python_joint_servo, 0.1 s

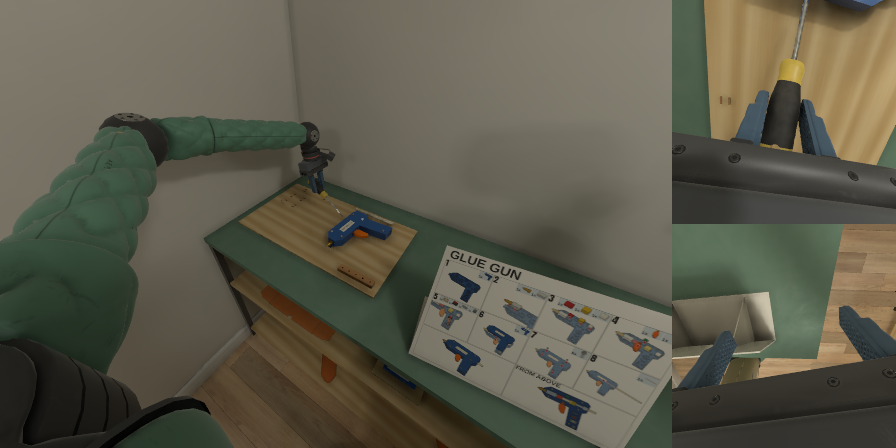R joints 101 81 -89 110 -84 101 -150, 645 -560 1167, 0 0 -100, 0 -100 0, 110. L joints 93 46 -108 74 107 -74 -86, 923 388 939, -5 -17 -98, -94 34 -1, 33. Torso joints 708. Base. Head 20 40. Camera 143 27 1477, 71 26 -65, 34 -94 0
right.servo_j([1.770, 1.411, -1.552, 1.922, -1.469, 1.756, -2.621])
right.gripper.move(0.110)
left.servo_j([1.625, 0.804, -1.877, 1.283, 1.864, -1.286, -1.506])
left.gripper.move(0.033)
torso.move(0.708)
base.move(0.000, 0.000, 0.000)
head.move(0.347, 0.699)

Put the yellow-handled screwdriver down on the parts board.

left.servo_j([1.542, 0.780, -1.803, 1.127, 2.003, -1.315, -1.629])
left.gripper.move(0.018)
